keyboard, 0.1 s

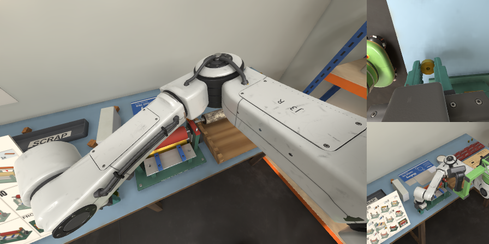R -214 431 70, 0 100 0, -45 0 89, 24. Base. Head -25 50. Camera 479, 0 76 64, 100 0 0

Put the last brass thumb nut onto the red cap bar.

> d4 r20 w3 q7 x24
